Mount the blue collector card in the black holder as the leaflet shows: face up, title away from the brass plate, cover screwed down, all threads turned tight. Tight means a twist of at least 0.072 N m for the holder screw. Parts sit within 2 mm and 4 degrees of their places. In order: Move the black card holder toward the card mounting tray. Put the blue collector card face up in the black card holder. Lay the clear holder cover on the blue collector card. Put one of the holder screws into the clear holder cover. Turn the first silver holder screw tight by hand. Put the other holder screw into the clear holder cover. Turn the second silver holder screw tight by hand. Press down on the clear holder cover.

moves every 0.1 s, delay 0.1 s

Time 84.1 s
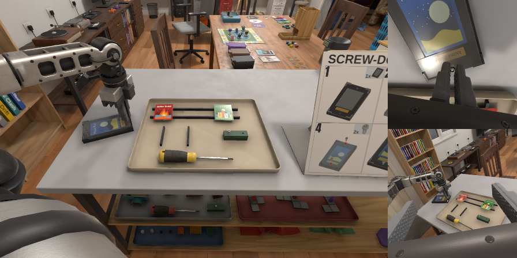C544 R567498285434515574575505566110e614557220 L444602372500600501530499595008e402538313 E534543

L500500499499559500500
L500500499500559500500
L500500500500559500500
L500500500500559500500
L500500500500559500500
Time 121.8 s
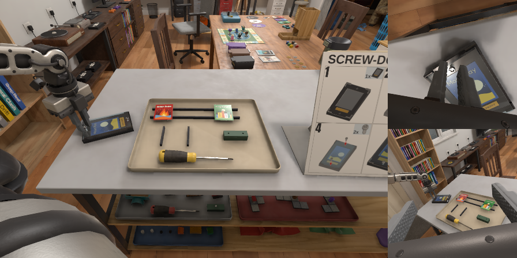C544 R567498285434515574575505566110e614557220 L415602360500600500534500594016e391520297 E534543

L500500500500441500500e500502501
L500499500500441500500
L500500500500445500484
L500500500500465500500
hold
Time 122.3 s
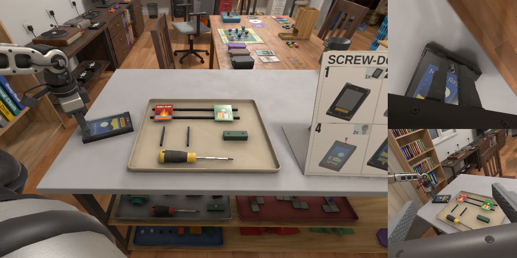C544 R567498285434515574575505566110e614557220 L415602360500600500433500574010e391520297 E534543

hold
L500500500500500500500
hold
hold
L500500500500525500500
L500501500500549500500
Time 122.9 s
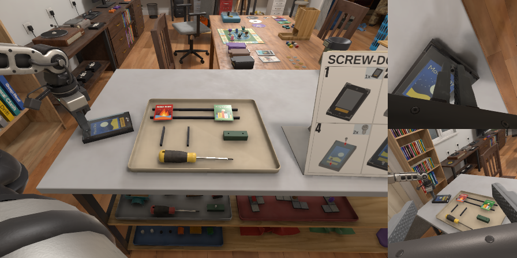C544 R567498285434515574575505566110e614557220 L415602360500600500428500569007e391520297 E534543

L500501500500558500500
L500501500500559500500e499503499
L500501500500559500500
L500501500500559500500
L500501500500559500500
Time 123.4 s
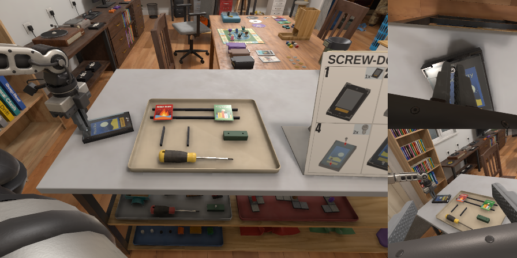C544 R567498285434515574575505566110e614557220 L415602360500600500516500599007e391520297 E534543

L500501500500559500500
L500501500500559500500
L500501500500559500500
L500501500500559500500e499503499
L500501500500559500500
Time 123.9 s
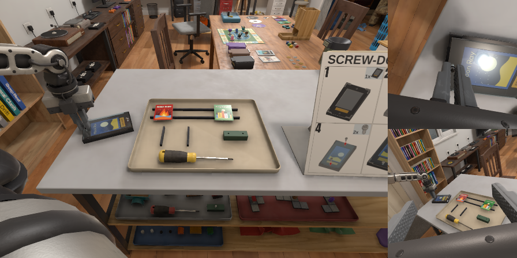C544 R567498285434515574575505566110e614557220 L415602360500600500598500520007e391520297 E534543

L500501500500559500500
L500501500500559500500
L500501500500559500500
L500501500500559500500
L500501500500559500500
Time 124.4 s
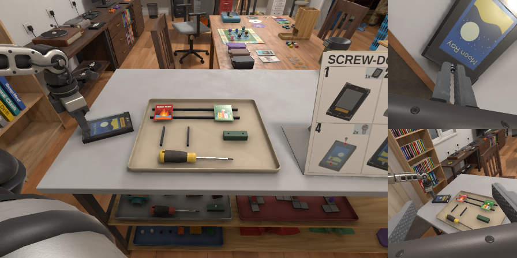C544 R567498285434515574575505566110e614557220 L415602360500600500562500422007e391521297 E534543

L500501500500559500500e499503499
L500501500500559500500
L500501500500559500500
L500501500499559500500
L500501500499559500500
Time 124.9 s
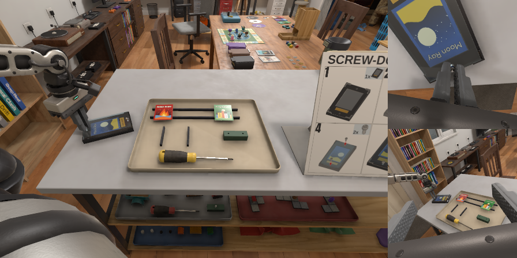C544 R567498285434515574575505566110e614557220 L415602360500600500458500409007e390522296 E534543

L500501500500559500500
L500501500500559500500
L500501500500559500500
L500501500500555500510e499504499
L500501500500535500509
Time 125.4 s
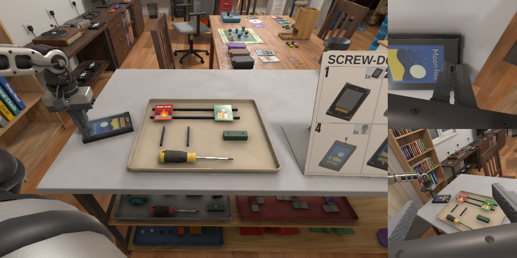C544 R567498285434515574575505566110e614557220 L415602360500600500400500495007e390521297 E534543

hold
hold
L500499500500496500500
L500500500500476500500
L500500500500453500500
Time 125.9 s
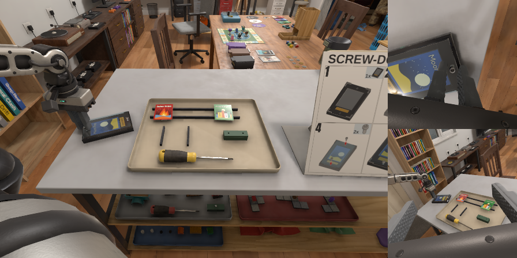C544 R567497285434515574575505566110e614557220 L415602360500600500401500514016e390522296 E534543

L500500500500443500500
L500499501500441500500
L500500501500441500500
L500500500500441500500
L500500500500441500500
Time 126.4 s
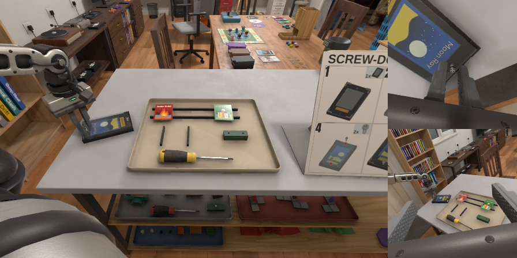C544 R567497285434515574575505566110e614557220 L415602360500600500443500418016e391521297 E534543

L500500500500441500500e499502499
L500500500501441500500
L500500500501441501500
L500500500500441500500
L500500500500441500500
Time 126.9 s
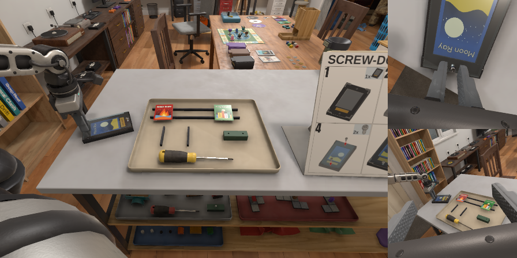C544 R567498285434515574575505566110e614557220 L415602360499600500547501412016e390521297 E534543

L500500500500441500500
L500500500500441500500
L500500500500441500500
L500500500500441500500e499503499
L500500500500441500500
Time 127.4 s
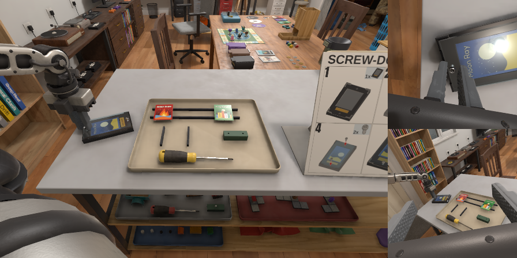C544 R567498285434515574575505566110e614557220 L415602360500600500600500502016e391521297 E534543

L500500500500441500500
L500500500500441501500
L500500500500441501500
L500500500500441500500
L500500500501441500500
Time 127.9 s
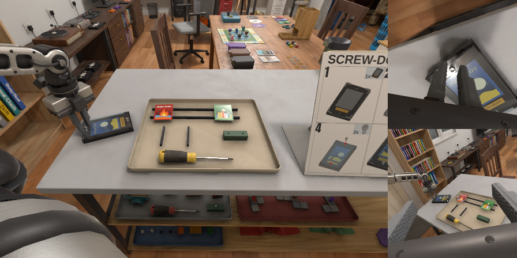C544 R567498285434515574575505566110e614557220 L415602360500600500544500590016e391521297 E534543

L500500500500441500500
L500500500500441500500
L500500500500441500500e499502499
L500500500500445500484
L500500500500465500500
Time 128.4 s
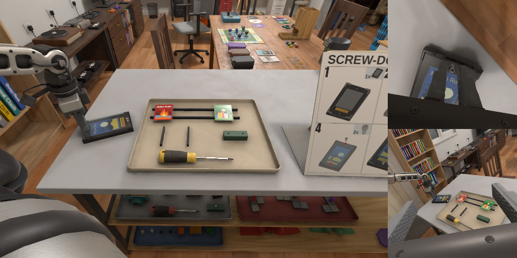C544 R567498285434515574575506566110e614557220 L415602360500600500440500580016e391520297 E534543

L500500500500487500500
L500500500
hold
hold
hold
